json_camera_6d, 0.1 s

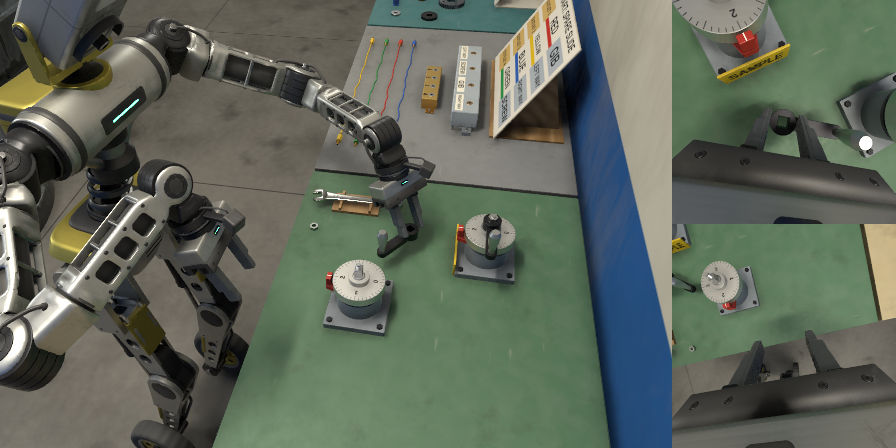R -156 88 922, 41 70 58, -23 70 -68, 58. L 157 5 1192, 32 86 39, -77 48 -42, 36. Base. Camera 1780, -4 -70 -71
{"right": {"position": [-0.156, 0.088, 0.922], "rotation": [0.884, -0.146, -0.445, -0.227, 0.697, -0.680], "gripper": 0.058}, "left": {"position": [0.157, 0.005, 1.192], "rotation": [0.553, 0.169, -0.816, -0.770, 0.478, -0.423], "gripper": 0.036}, "base": [0.000, 0.000, 0.000]}

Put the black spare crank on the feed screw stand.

{"right": {"position": [-0.157, 0.087, 0.922], "rotation": [0.883, -0.147, -0.445, -0.227, 0.697, -0.680], "gripper": 0.058}, "left": {"position": [0.150, -0.028, 1.148], "rotation": [0.577, 0.154, -0.802, -0.747, 0.496, -0.442], "gripper": 0.025}, "base": [0.000, 0.000, 0.000]}
